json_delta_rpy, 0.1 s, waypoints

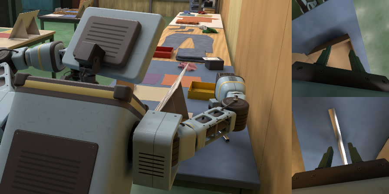R 663 -384 37, 0 -1 -100, -45 89 0, 42. L 386 156 151, 0 0 -100, 50 87 0, 50. Base. Camera -761 -435 662, 90 25 -34, 28 -96 3

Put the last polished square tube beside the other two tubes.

{"right": {"position": {"x": 1.7, "y": 0.1, "z": -15.7}, "rotation": {"roll": -0.1, "pitch": 0.0, "yaw": -0.9}, "grip": 0.39}, "left": {"position": {"x": -0.1, "y": -0.6, "z": 1.0}}, "base": {"forward": 0.5, "left": 0.0, "turn_left": 0.0}}
